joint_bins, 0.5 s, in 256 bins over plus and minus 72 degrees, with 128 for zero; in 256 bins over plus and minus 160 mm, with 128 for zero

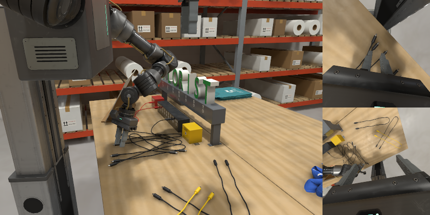R joints 152 7 -126 123 -34 40 -154, 380 -76 534, 0 0 -100, 0 -100 0, 110. L joints 54 25 -120 130 -59 -41 50, 137 148 84, -25 -17 -95, -71 70 7, 23. Torso joints 918. Base. Camera 270 -728 530, 5 95 -32, 100 -5 -1

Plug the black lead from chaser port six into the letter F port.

128 128 128 128 128 128 128 255 124 122 128 119 134 132 105 53 129 128 128 128
